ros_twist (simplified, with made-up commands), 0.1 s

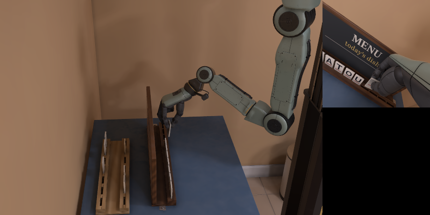R 487 -152 123, 14 7 -99, 99 1 14, 1, tips 20 45 148, 30 64 149, 8 66 149, -14 52 68. Camera 616 1314 1060, -6 -86 -50, -100 6 0

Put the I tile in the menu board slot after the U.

twist: {linear: {x: 0.029, y: 0.015, z: -0.102}, angular: {x: 0.04, y: 0.02, z: -0.05}}
gripper: {position: 0.000}
thumb: {thumb_x: 0.000, thumb_y: 0.000, thumb_z: 0.000}
index: {index_x: 0.000, index_y: 0.000, index_z: 0.000}
middle: {middle_x: 0.000, middle_y: 0.000, middle_z: 0.000}
ring: {ring_x: 0.000, ring_y: 0.000, ring_z: 0.000}
